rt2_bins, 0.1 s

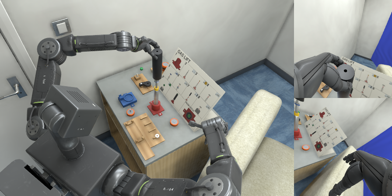R 466 -326 1046, 0 0 -100, 100 0 0, 81, tips 13 -10 103, 18 89 104, 3 90 105, -11 90 102, -24 88 86. L 645 62 1175, 28 -62 -73, -92 -40 0, 42, tips 12 -11 105, 20 -66 105, 5 -66 105, -8 -36 47, -18 -35 43. Base. Camera -88 -389 1865, 53 37 -77, 56 -83 -1

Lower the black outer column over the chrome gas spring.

0 128 128 128 128 128 128 0 128 128 128 128 128 128 128 128 128 128 128 128 128 128 128 128 128 123 129 128 128 167 128 128 128 128 128 128 128 128 128 128 128 128 128 128 128 128 128 128
